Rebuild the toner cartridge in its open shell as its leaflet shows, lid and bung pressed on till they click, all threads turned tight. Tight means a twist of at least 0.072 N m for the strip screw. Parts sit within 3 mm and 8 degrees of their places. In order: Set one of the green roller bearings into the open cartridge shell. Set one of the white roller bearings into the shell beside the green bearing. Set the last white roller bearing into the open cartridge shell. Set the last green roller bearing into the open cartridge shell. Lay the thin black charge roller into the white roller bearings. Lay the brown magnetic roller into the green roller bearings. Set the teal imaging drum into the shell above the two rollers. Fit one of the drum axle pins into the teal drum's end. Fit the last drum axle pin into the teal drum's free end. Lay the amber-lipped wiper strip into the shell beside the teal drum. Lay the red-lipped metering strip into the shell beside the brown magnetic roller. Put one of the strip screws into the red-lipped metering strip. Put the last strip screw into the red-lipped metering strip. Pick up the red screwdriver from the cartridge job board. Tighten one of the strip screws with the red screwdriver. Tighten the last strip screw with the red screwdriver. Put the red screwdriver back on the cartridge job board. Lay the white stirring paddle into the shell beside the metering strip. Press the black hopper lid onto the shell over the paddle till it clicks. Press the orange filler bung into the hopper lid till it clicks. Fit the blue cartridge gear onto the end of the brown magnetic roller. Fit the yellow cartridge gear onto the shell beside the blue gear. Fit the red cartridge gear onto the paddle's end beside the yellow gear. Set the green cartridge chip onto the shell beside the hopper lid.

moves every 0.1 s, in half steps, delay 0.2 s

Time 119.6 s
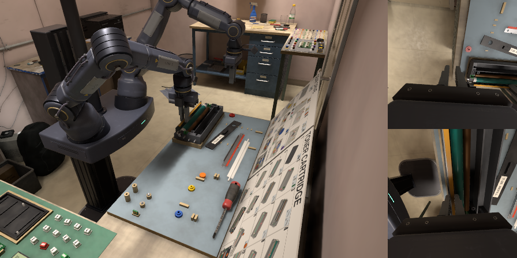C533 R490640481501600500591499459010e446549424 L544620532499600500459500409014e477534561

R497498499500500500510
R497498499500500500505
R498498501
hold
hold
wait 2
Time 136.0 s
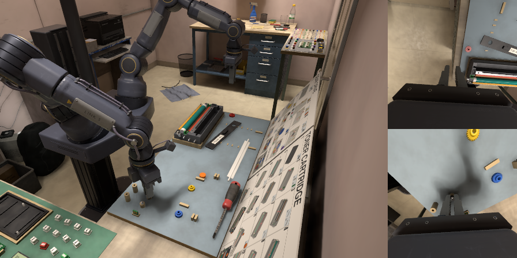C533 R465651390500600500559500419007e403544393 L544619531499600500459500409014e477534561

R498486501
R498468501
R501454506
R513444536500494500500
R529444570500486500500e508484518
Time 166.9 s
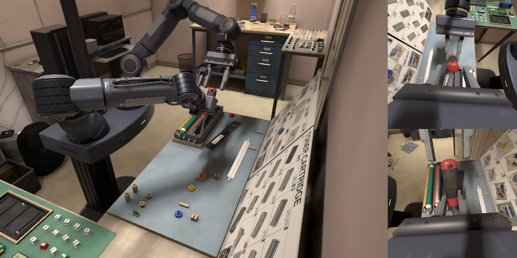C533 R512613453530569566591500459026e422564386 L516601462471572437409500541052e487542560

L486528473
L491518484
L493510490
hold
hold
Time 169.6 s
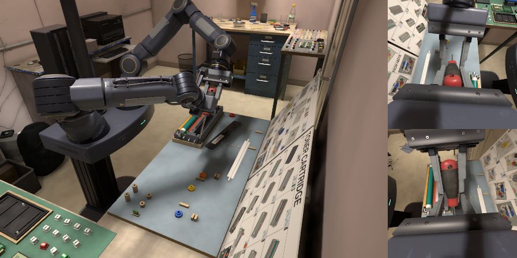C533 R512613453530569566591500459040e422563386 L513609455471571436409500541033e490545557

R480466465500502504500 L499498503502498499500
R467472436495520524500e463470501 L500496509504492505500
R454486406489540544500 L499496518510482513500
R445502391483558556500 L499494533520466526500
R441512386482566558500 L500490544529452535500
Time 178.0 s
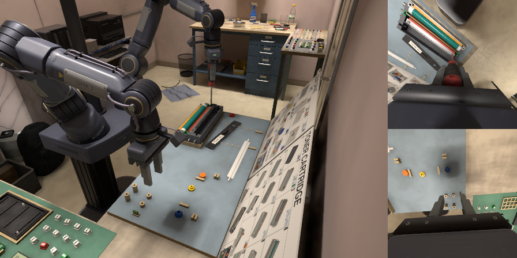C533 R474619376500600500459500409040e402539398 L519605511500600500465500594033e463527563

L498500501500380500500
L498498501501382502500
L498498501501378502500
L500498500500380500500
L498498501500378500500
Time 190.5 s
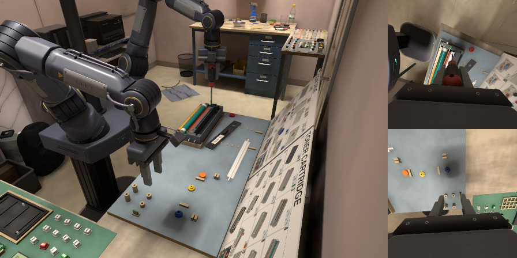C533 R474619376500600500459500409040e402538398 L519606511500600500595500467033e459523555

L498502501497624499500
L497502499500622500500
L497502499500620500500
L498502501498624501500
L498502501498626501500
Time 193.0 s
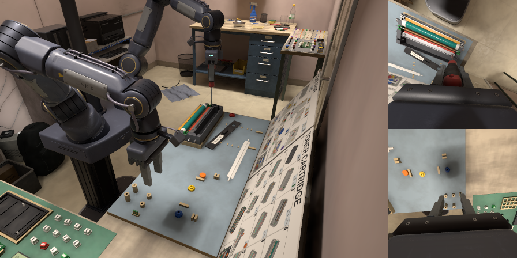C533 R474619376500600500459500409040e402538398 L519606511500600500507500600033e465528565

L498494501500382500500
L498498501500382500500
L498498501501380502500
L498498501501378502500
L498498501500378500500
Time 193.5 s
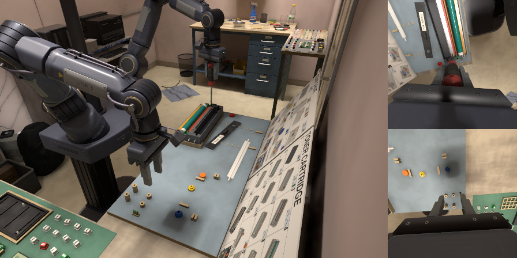C533 R474619376500600500459500409040e402538398 L519605511500600500409500542033e463526562

L498498501500380500500
L498498501500380500500
L498498501500380500500
L498498501501380502500
L499500503501378502500
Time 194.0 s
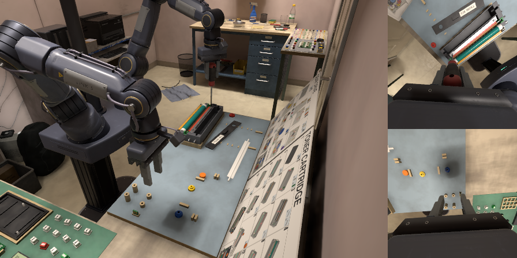C533 R474619376500600500459500409040e402538398 L519605511500600500423500437033e461525560

L499500503500380500500
L498498501500380500500
L498498501500378500500
L499498503500380500500
L499498503500378500500
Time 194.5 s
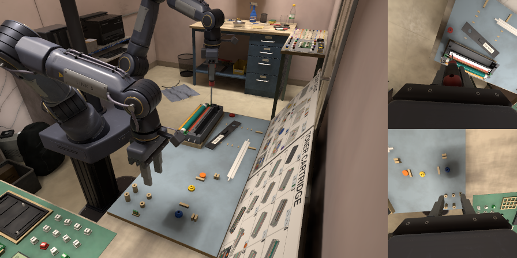C533 R474619376500600500459500409040e402538398 L519605511500600500513500401033e460524557

L499498503500380500500
L498500501500380500500
L498502501500378500500
L496504502500386500500
L497504503500428500500
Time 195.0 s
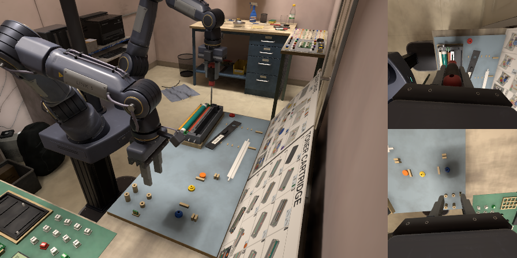C533 R474619376500600500459500409040e402538398 L519606511500600500598500480033e459523555

L499506503500482500500
L498504501498546501500
L498502501500594500500e510506513
L498502501500616500500
L498502501498624501500
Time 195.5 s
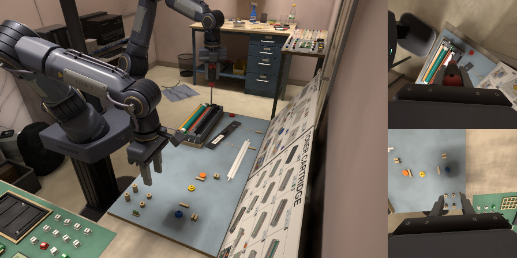C533 R474619376500600500459500409040e402538398 L519606511500600500599500488033e459523555

L498502501498622501500
L498502501498622501500
L498502501498624501500
L497502499499624498500
L497502499499622498500
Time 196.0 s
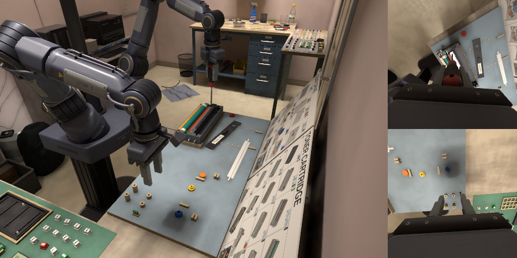C533 R474619376500600500459500409040e402538398 L519606511500600500533500405033e461524558

L498502501498626501500
L498502501498624501500
L496502502498624501500
L496502502499624498500
L496502502500626500500
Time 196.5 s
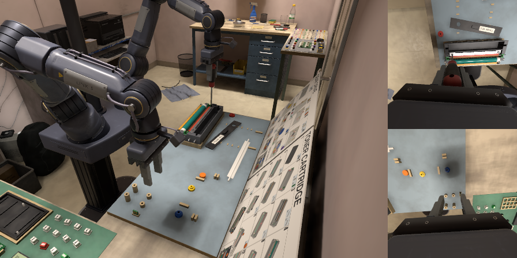C533 R474619376500600500459500409040e402538398 L519606511500600500429500429033e462525560

L498502501500624500500
L498502501498624501500
L498502501498624501500
L496502502500624500500
L496502502499622498500
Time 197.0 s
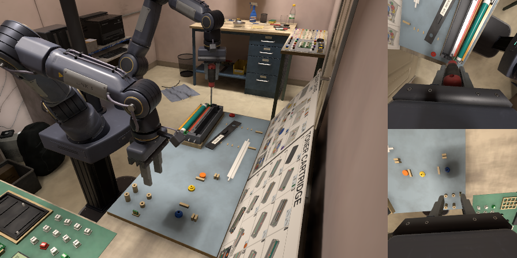C533 R474619376500600500459500409040e402538398 L519606511500600500406500534033e464526562

L499502503498624501500
L499502503498624501500
L498502501500616500500
L498502501500572500500
hold
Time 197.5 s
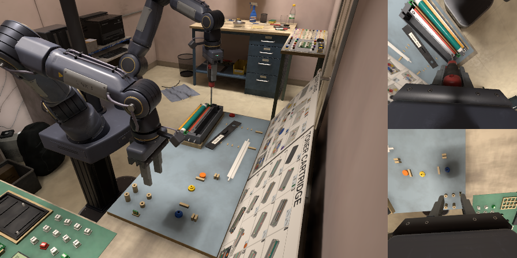C533 R474619376500600500459500409040e402538398 L519606511500600500489500599033e465528565

hold
hold
L496496502498454501500
L496492502498408501500
L497490499500390500500
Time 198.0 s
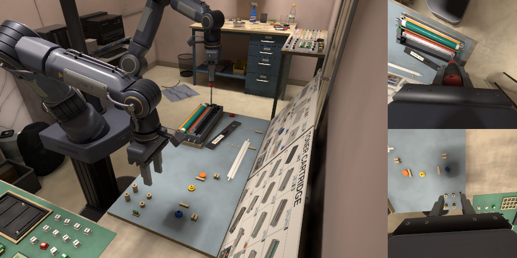C533 R474619376500600500459500409040e402538398 L519606511500600500497500600033e465528565

L498494501500386500500
L498498501501386502500
L498498501501388502500
L500498500500386500500
L498498501500386500500
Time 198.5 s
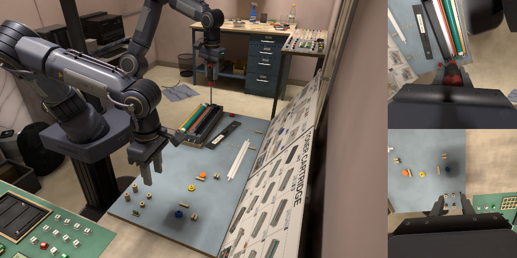C533 R474619376500600500459500409040e402538398 L519605511499600500413500549033e463526562

L498498501500388500500
L499498503501386502500
L499498503501386502500
L498498501500384500500
L498498501500386500500
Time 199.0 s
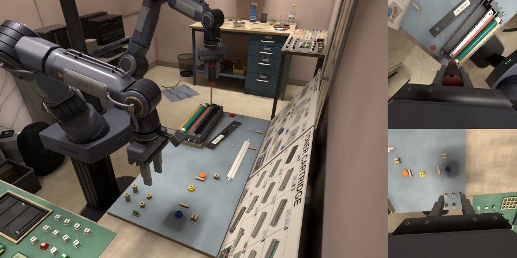C533 R474619376500600500459500409040e402538398 L519605511499600499410499457033e462525560

L498500501500388500500
L501502502500386500500
L498504501501396502500
L498506501500434500500
L498506501500482500500
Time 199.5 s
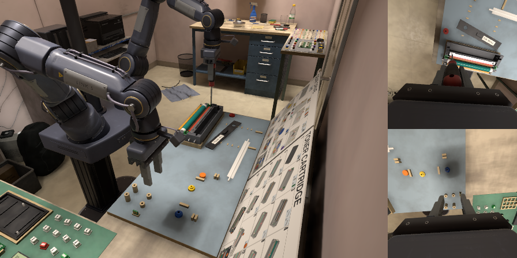C533 R474619376500600500459500409040e402538398 L519606511500600500492500400033e461524558

L498504501498538501500e508506509
L498502501498580501500
L496502502498598501500
L496502502498602501500
L496502502498602501500
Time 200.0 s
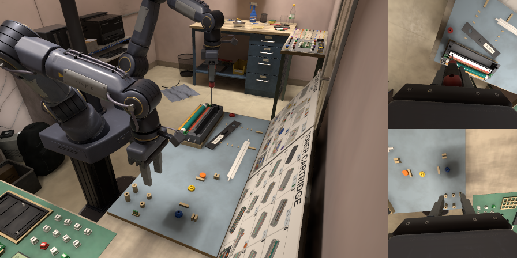C533 R474619376500600500459500409040e402539398 L519606511500600500473500404033e462525559

L498502501498604501500
L498502501500604500500
L496502502500604500500
L496502502498604501500
L496502502498598501500
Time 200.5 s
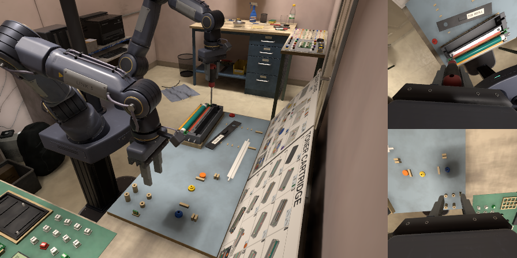C533 R474619376500600500459500409040e402539398 L519606511500600500407500464033e463526561

L496502502500560500500
L498502501500526500500
hold
hold
L496504502498530501500
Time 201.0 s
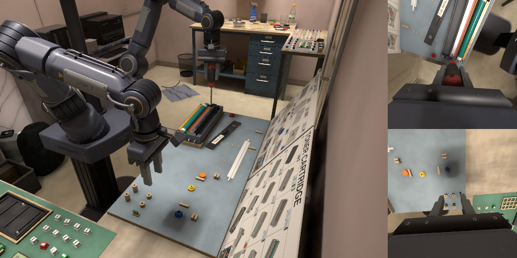C533 R474619376500600500459500409040e402539398 L519607511500600500402500519033e463526562

L496504502498554501500
L496504502500542500500
hold
hold
L499504503498532501500
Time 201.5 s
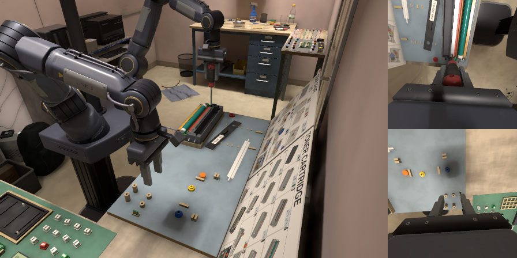C533 R474619376500600500459500409040e402539398 L519607511500600500410500543033e464526563

L499504503498556501500
L498504501500544500500
hold
hold
hold
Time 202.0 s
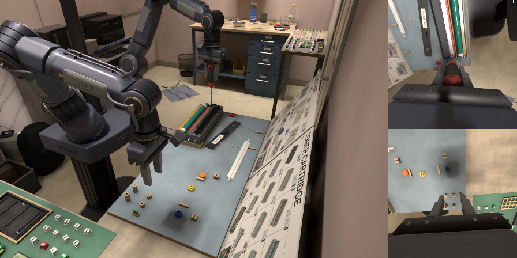C533 R474619376500600500459500409040e402539398 L519607511500600500424500565033e464527563

L499504503498530501500
L499504503498554501500
L498504501500544500500
hold
hold
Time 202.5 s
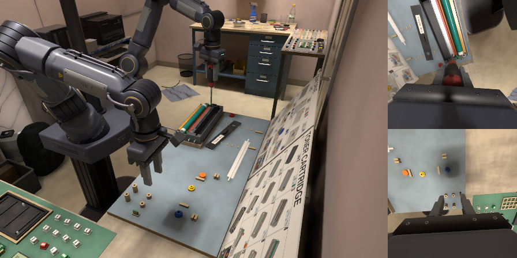C533 R474619376500600500459500409040e402539398 L519607511500600500441500581033e465527564

hold
L499504503498530501500
L499504503498554501500
L496504502500542500500
L496504502500518500500
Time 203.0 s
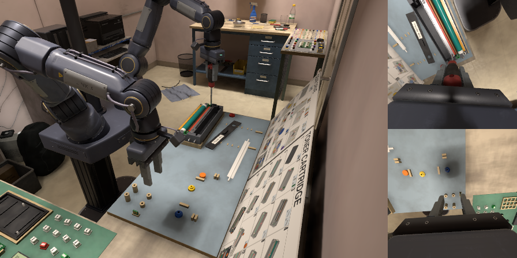C533 R474619376500600500459500409040e402539398 L519607511499600500461500592033e465527564

hold
hold
L499504503498530501500
L499504503498554501500
L498504501500542500500
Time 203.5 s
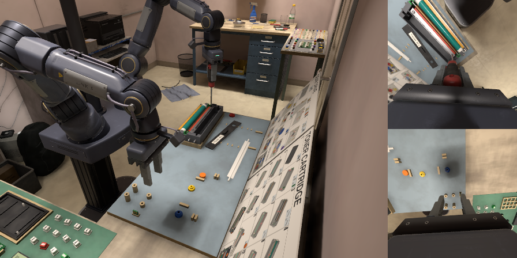C533 R474619376500600500459500409040e402539398 L519607511500600500470500595033e465528565

hold
hold
hold
L499504503498518501500
L499502503498532501500
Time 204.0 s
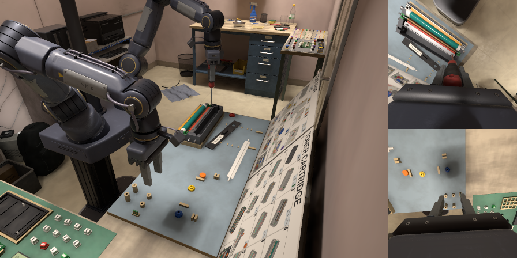C533 R474619376500600500459500409040e402539398 L519607511500600500492500600033e465528565

L498502501500524500500
L498502501500510500500
hold
hold
L496504502499518498500
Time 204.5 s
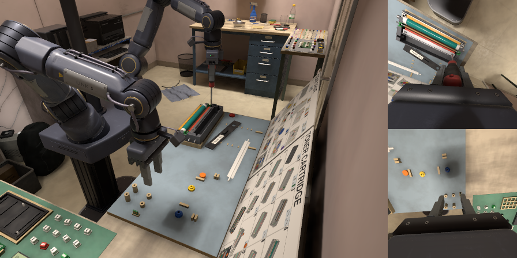C533 R474619376500600500459500409040e402539398 L519607511499600500506500600033e466528565

L496504502499532498500
L498504501500526500500
hold
hold
hold
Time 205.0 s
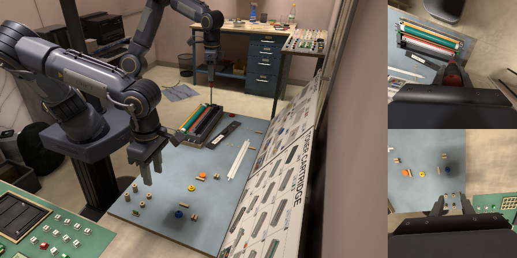C533 R474619376500600500459500409040e402539398 L519607511500600500520500598033e466528565

L499502503498496501500
L499498503498488501500
L498494501
L498490501
L496486502
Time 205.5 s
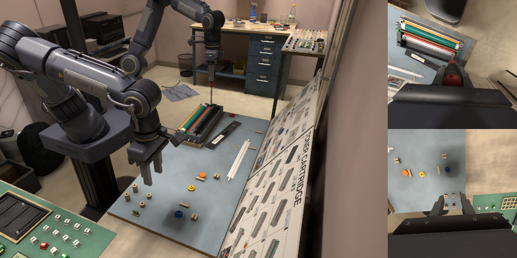C533 R474619376500600500459500409040e402539398 L519606511499600500514500599033e466528565

L496484502500498500500
L497484499500496500500
L496486495500490500500
L493486488500464500500
L492482482500436500500
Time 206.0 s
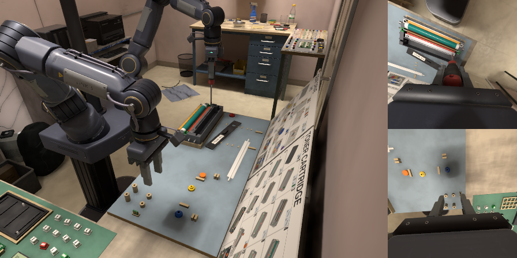C533 R474619376500600500459500409040e402539398 L519603511499600499511501599033e465528565

L490482476500418500500
L485484472500410500500
L483488470500406500500
L484488470500404500500
L484490470501406502500
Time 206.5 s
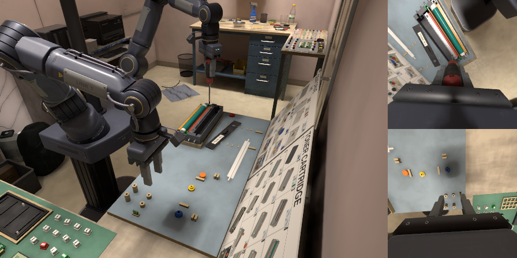C533 R474619376500600500459500409040e402539398 L516599504500600499440501580033e464526562

L484492468501404502500
L484494468500404500500
L483492466500406500500
L483494466500404500500
L486496467500404500500
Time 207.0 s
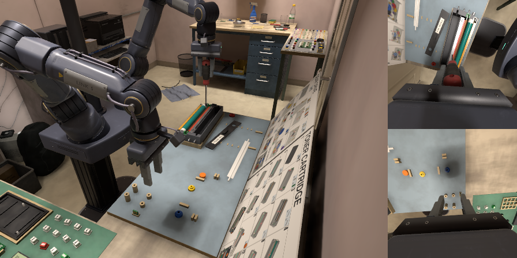C533 R474619376500600500459500409040e402539398 L512597495500600500400500505033e464525556

L486496467500402500500
L483496466498404501500
L481498467498404501500
L484500468500404500500
L486500467500404500500
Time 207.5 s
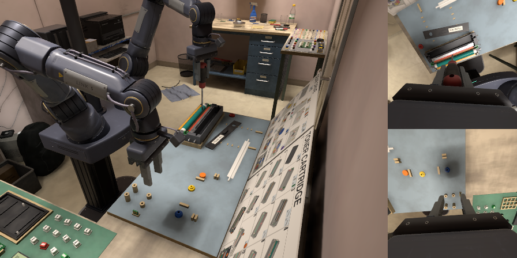C533 R474619376500600500459500409040e402538398 L507596485500600499434499425033e464525550

L486502467498404501500
L484502468498404501500
L484502470501406502500e501502473
L484504470501404502500e501502473
L485506472500406500500
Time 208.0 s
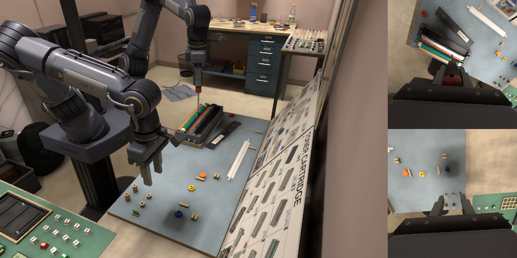C533 R474619376500600500459500409040e402539398 L504597476500600499517500402033e463524542

L486508473500406500500
L487510475500404500500
L489512479500410500500
L490514482500418500500
L493514488500440500500
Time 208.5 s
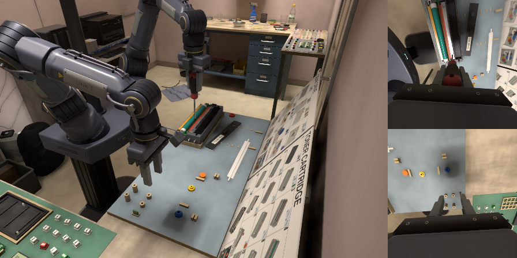C533 R474619376500600500459500409040e402539398 L500600468500600500587500450033e461524534

L495512493500462500500
L496510500500482500500
L499506503
hold
hold
